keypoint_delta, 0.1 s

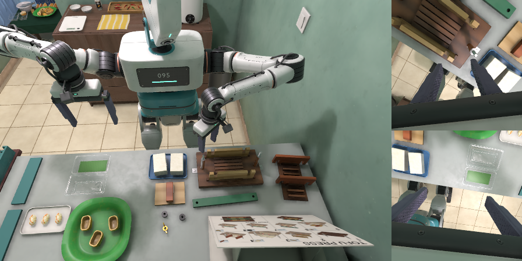R -338 601 480, 0 100 0, -100 0 -9, 128. L 63 758 493, 0 100 0, -69 1 -73, 61. Base. Camera 1712, 2 80 59, 100 -2 0

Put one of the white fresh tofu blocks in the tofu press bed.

R501500500499500500499499500 L473513496490499507507501489 B500500500
